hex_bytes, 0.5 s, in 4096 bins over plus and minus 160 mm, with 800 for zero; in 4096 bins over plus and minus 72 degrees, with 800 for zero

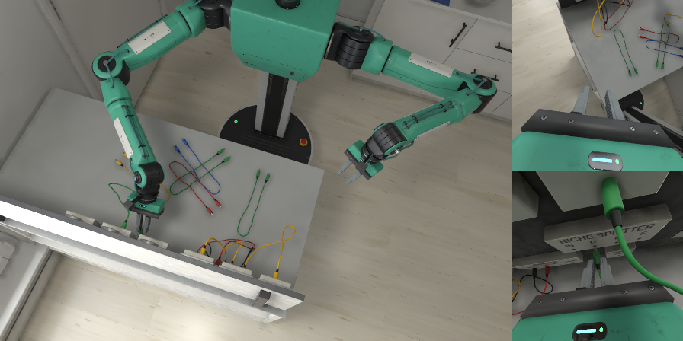R -304 1290 326, -19 76 -62, -96 0 29, 12. L 351 1145 473, -35 92 -17, -61 -9 79, 31. Base. Camera 1468, 5 92 39, 100 -6 0

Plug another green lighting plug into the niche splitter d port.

89D80387F800800800FFF7FD8037FD800800800B8A800800800
